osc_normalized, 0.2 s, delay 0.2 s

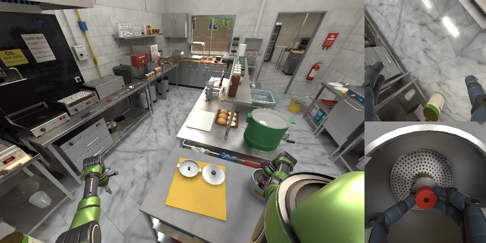R 338 -735 954, -3 -9 -100, -19 -98 10, 25, tips 0 -21 144, 12 21 146, -12 20 146. L 727 220 1009, 48 0 -88, -88 0 -48, 126, tips 0 75 145, 12 -74 147, -12 -74 147. Base. Camera 115 -37 1816, 74 -31 -59, -39 -92 0

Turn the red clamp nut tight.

[0.002, -0.001, 0.003, -0.003, -0.005, -0.667, 0.84, 0.000, 0.000, 0.000, 0.000, 0.000, 0.000, 0.000, 0.000, 0.000, 0.000, 0.000, 0.000, 0.000, 0.000, 0.000, -1.00, 0.000, 0.000, 0.000, 0.000, 0.000, 0.000, 0.000, 0.000, 0.000, 0.000, 0.000, 0.000]
